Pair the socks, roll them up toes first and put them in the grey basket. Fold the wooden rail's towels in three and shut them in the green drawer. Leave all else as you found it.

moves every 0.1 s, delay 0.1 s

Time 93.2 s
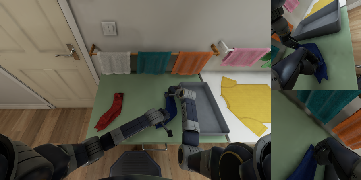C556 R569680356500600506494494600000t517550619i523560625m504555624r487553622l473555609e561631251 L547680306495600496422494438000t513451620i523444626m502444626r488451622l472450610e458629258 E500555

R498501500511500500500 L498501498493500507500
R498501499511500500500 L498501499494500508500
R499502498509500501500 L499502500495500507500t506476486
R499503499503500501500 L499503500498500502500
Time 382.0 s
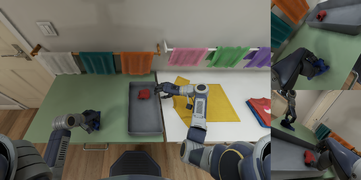C556 R542651340456588517418453532037t515521624i521573625m504573625r487573622l472576609e564630256 L441672300494599484461483409010t516464624i521439625m504439625r487444621l472442609e434624208 E500555

L502500508486495505500
L501500508486495506500t501479492
L501501508486495506500
L502501508486495505500i500513496
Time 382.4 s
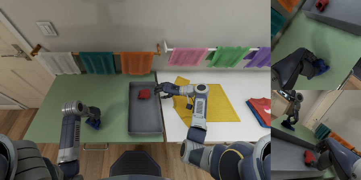C556 R542651340456588517418453532037t515521624i521573625m504573625r487573622l472576609e564630255 L441672304488591460472458413009t516464624i521439625m504439625r487444622l472442609e450632229 E500555

L501501508486496505500l500501500
L500503508485496505500m500506498r500501500
L500505508485495504500i499513495
L500507508486495504500e524489539
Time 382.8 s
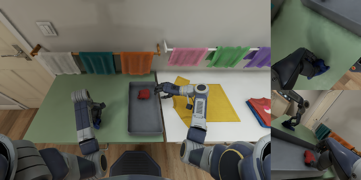C556 R542651340456588517418453532037t515521624i521573625m504573625r487573622l472576609e564630255 L441672307487580442480440422009t516464624i521440626m504439625r487444622l472443609e463631244 E500555

L499508508486496504500t501478491
L499509507488496503500
L499509506490497503500
L500509504493498502500
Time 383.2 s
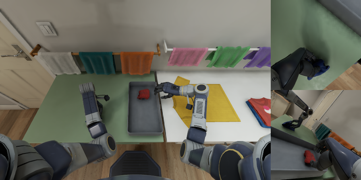C556 R542651340456588517418453532037t515521624i521573625m504573625r487573622l472576609e564630255 L441676309488566426488425435009t515464624i521441625m503440624r487445622l472443609e471627259 E500555

L500507503496499501500
hold
hold
hold
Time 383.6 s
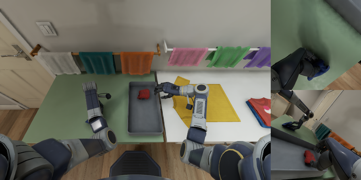C556 R542651340456588517418453532037t515521624i521573625m504573625r487573622l472576609e564630255 L441678311488562422490421439009t515464624i521441625m503440624r487445622l472443609e471625265 E500555

L500499497
L499499495
L499498493
L498497491
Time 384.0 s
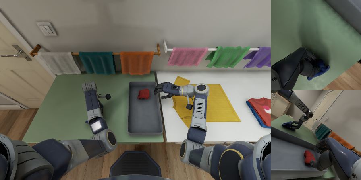C556 R542651340456588517418453532037t515521624i521573625m504573625r487573622l472576609e564630255 L441678309488562423490422439009t515464624i521441625m503440624r487445622l472443609e471625263 E500555

L498498490
L498499489
L498501488
L498501489
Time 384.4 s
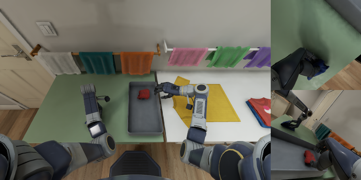C556 R542651340456588517418453532037t515521624i521573625m504573625r487573622l472576609e564630255 L440677305488562423490422439009t515464624i521441625m503440624r487445622l472443609e470627259 E500555

L499502492501499500500
L499503495503499500500
L499504497504500500500
L500504498504500500500
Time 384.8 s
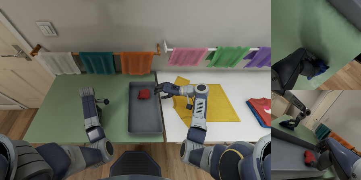C556 R542651340456588517418453532037t515521624i521573625m504573625r487573622l472576609e564630255 L440679303488565425490424436009t515464624i521441625m503440624r487445622l472443609e468629254 E500555

L500502499503500500500
hold
hold
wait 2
L500500500502500499500t502479492
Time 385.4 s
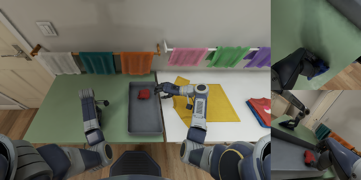C556 R542651340456588517418453532037t515521624i521573625m504573625r487573622l472576609e564630255 L440680303488567427490426434009t515464624i521441625m503440625r487445622l472443609e468629252 E500555

L500500501505500499500t501485495i500508497m501504499r500499500l500498501
L500500502508500499500t500496498i500502499m501501500r500496500l500495501
L500500502509500498500t500504500i500497500m500498500r500492500l500492500
L500501502510500497500t499505500i500497500m500498500
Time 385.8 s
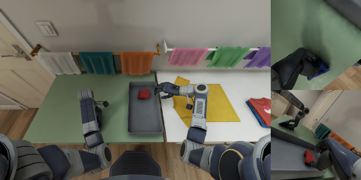C556 R542651340456588517418453532037t515521624i521573625m504573625r487573622l472576609e564630255 L440680304489573433489432428011t515466624i521440625m504439625r487442622l472440610e466630248 E500555

L500501501511500497500t499505500i500496500m500497500r500495500l500495500
L500500500512500498500
L500500500512500498500t500503500i500498500m500498500r501497500l500497500
L500500499512499498500
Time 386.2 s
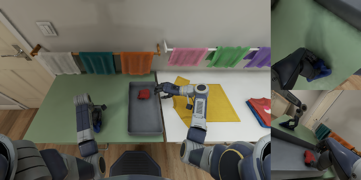C556 R542651340456588517418453532037t515521624i521573625m504573625r487573622l472576609e564630255 L440681305491584446487446417021t515472624i521435625m504435625r487436622l472434609e458632237 E500555

L499500499512499498500t500503500i500499500m500498500r500497500l500498500
L499500499512500498500i500499500
L500500499511500498500t500503500i500498500m500498500r500498500l500498500e465494474
L500500499511500498500
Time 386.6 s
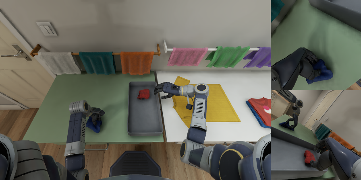C556 R542651340456588517418453532037t515521624i521573625m504573625r487573622l472576609e564630255 L440681306494592462486462409026t515475624i521434625m504433625r487433622l472432609e443631225 E500555

L500499500512500498500t500503500i500497500m500497500r500497500l500497500
L500499499511500498500
L500499499510500498500t500503500i500497500m500497500r500497500l500497500
L500500499508500498500
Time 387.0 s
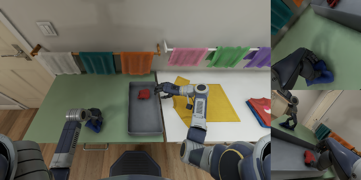C556 R542651340456588517418453532037t515521624i521573625m504573625r487573622l472576609e564630256 L440681307496597476485476404031t515478624i521431625m504431625r488430622l472429609e435627217 E500555

L500500499506500499500t500501500
L500499500503500499500
Lt500499500
L500500499
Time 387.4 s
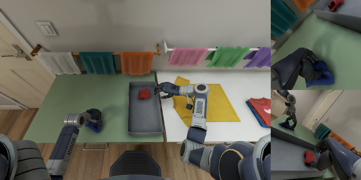C556 R542651340456588517418453532037t515521624i521573625m504573625r487573622l472576609e564630256 L441681308498599485484485402035t515479624i521429625m504429625r488428622l472427609e431625213 E500555

Lt500498500
hold
hold
Lt500499501
Lt500499501
hold
Lt500499500
hold
hold
Lt500499499
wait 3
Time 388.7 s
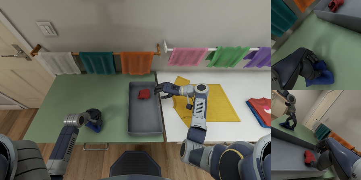C556 R542651340456588517418453532037t515521624i521573625m504573625r487573622l472576609e564630256 L441681307498599485484485402032t515476624i521429625m504429625r488428622l472427609e431625212 E500555

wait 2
Lt499501500
hold
L500501500498500501500
L500502500496500501500t500501500
L500502501494500501500
L500502501492500502500t500501500i500499500m500499500r500499500l501499500
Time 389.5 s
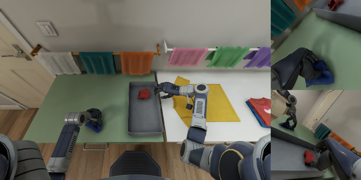C556 R542651340456588517418453532037t515521624i521573625m504573625r487573622l472576609e564630256 L440682308497598480485479403033t515478624i521429625m504429625r488428622l472427609e434627216 E500555

L501503501491500502500
L500503501490500502500t500501500m500499500l500498500
L500503500490500502500l500499500
L501502500490500502500t500503500i500498500m500498500r500498500l500498500
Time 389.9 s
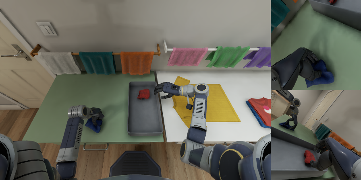C556 R542651340456588517418453532037t515521624i521573625m504573625r487573622l472576609e564630256 L440683308495594467485467407035t515479624i521428625m504428625r488428622l473426609e441630223 E500555

L501501500493500501500
L501500500497500501500t500505500i500496500m500496500r500496500l500496500
L499500500501500500500
L500500500503500499500t500506500i500495500m500494500r500494500l500495500
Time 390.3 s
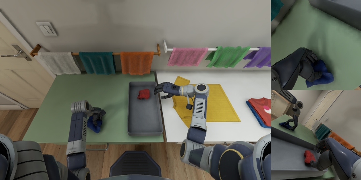C556 R542651340456588517418453532037t515521624i521573625m504573625r487573622l472576609e564630255 L441683308494591460486459410043t515483624i521425625m504426625r488424622l473422609e449632230 E500555

L500500501504500500500m500494500r500495500l500497500
L500500502504500500500t500506500i499494500m500492500r500493500l500496500
L500500502504500499500t500502500i499494500m500492500r500494500
L501500502504500499500t500502500i499492500m500491500r500492500l500496500
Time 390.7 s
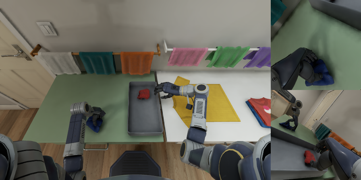C556 R542651340456588517418453532037t515521624i521573625m504573625r487573622l472576609e564630256 L441683309494593465486464408054t515489624i521420625m504419625r488418622l472417609e446631227 E500555

L501500502504500499500i500493500m500492501l500497500
L500500502504500499500t500503501i500492500m500491501r500493499l501498500
L500501502504500499500t500503500i501493500l500498500
L500501502503500499500t500504500i501493499m500492500r500494499l500498500
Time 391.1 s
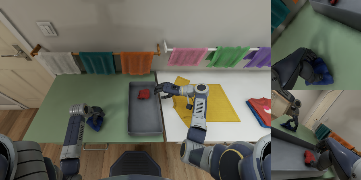C556 R542651340456588517418453532037t515521624i521573625m504573625r487573622l472576609e564630256 L441683311495595470485469406063t515491625i520413625m504413625r488411621l473414609e444631225 E500555

L501501502502500499500m500493500r500497500l500498500
L501501502502500500500t500504500i500496500m500491500l500495499
L501501502502500500500i500501501r500501501l500495499
L500501501t500505500i500500501m500491501r500499501l500495498
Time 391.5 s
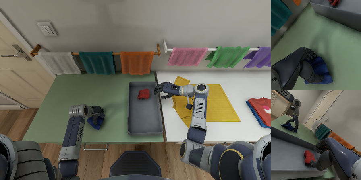C556 R542651340456588517418453532037t515521624i521573625m504573625r487573622l472576609e564630256 L441683312495596474485473405074t515496624i521407625m504407624r487408621l472408608e442631224 E500555

L500501501501500499500m500492501l500497499
L500501502502500499500t500505500i500497500m500490501r500496500l500495498
L500501501502500500500e494499498
L500502501501500500500t500504500i500496500m500490500r500496500l500496498
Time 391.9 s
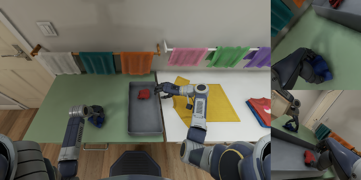C556 R542651340456588517418453532037t515521624i521573625m504573625r487573622l472576609e564630256 L441683313496597477485476404082t515501624i521405626m504402626r487404622l473404607e441630224 E500555

L501502501501500499500
L501502501501500499500t500503500i500498500m500492499r500497500l500497499
hold
L500501500500500500500m500496500r500499500
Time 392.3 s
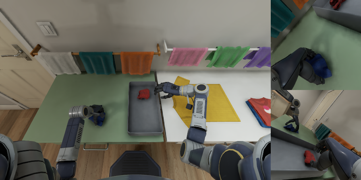C556 R542651340456588517418453532037t515521624i521573625m504573625r487573622l472576609e564630256 L441683314496598479485479404090t515504624i521402626m504397625r487401622l473403606e440630223 E500555

Lm500498500
Lm501500500
Lm500501500
Lm500502500
Lm500503501
Lm500504501
Lm500504501
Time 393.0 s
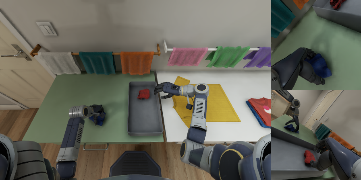C556 R542651340456588517418453532037t515521624i521573625m504573625r487573622l472576609e564630255 L441683314496598479485479403090t515505624i521402626m504398625r487401622l472401605e440630223 E500555

hold
Lm500503500
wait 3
L499497500
L498494501499499500500i500499500
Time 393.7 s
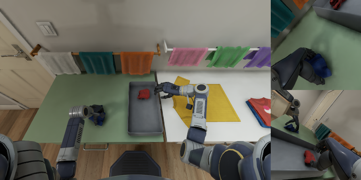C556 R542651340456588517418453532037t515521624i521573625m504573625r487573622l472576609e564630255 L441683314496598479485479403088t515505624i521402626m504402625r487401622l472401605e440630223 E500555

L497489502498498500500m500500501
L496486503498498500500t500501500m500498500r500499500
L496487504498498500500
L496488503497497500500t501500500m500499500r500502500l500501501
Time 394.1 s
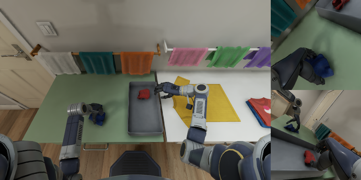C556 R542651340456588517418453532037t515521624i521573625m504573625r487573622l472576609e564630255 L440678316497597476487476404090t514506624i521401626m504401626r487400622l472401605e447632228 E500555

L498492503497497500500t501494501i500502500m500501500r500506500l500504502
L500496503t500497500i500503500m500503500r500503500l500501500
L500498502499499501500t500494501i499503501m500502500r500502500l500501501
L499498502499499501500t500484501i499508501m500505500r500503500l500502501
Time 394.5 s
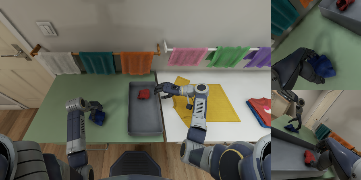C556 R542651340456588517418453532037t515521624i521573625m504573625r487573622l472576609e564630255 L439675317498596473491473404084t515502625i521403626m504402625r487404622l473404607e454632233 E500555

L500498503499499500500t500497500i500503500m500505500
L500498503499499500500t500501499m500505500r500505500l500503501
L500498503499499500500t500504499i500500499m500505500l500503501
L500499503499498500500t500500499i500502499m500505500r500505500l500503501
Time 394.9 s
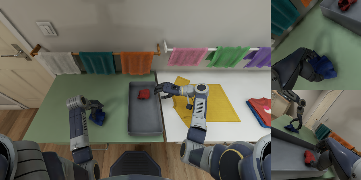C556 R542651340456588517418453532037t515521624i521573625m504573625r487573622l472576609e564630255 L439674319498596471492471405073t515496625i521408626m504407625r487408622l473406608e458632237 E500555

L500499502499498500500t500498500i500503500m500505500r500504500l500504501
L500498502499499500500t500497500i500505500m500505500r500505500l500506501
L500499502499499500500t500496500i500505500m500505500r500504500
L500499502499499500500t500493500i500504500m500505500r500505500l500505500
